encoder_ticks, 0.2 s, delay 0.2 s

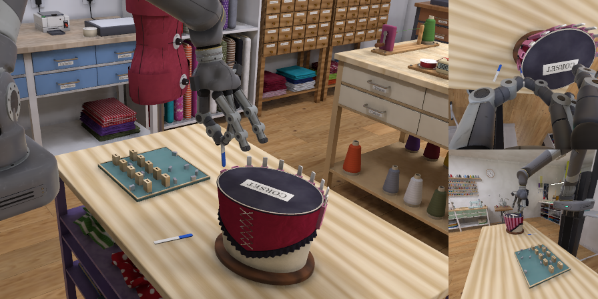R joints -51 44 -75 114 22 61 28, 541 -112 1050, 3 -24 -97, 9 -97 24, 0, tips 0 -11 175, 30 95 176, 0 9 177, -30 95 176. Torso joints 820. Base. Camera -201 -898 1520, 63 65 -42, 73 -68 4
1462,2547,1195,3348,2297,2741,2368,0,0,-11,175,30,95,176,0,9,177,-30,95,176,820,0,0,2048

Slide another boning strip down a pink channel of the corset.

1466,2551,1202,3351,2305,2733,2368,0,0,10,164,30,95,177,0,-23,158,-30,95,176,820,0,0,2048
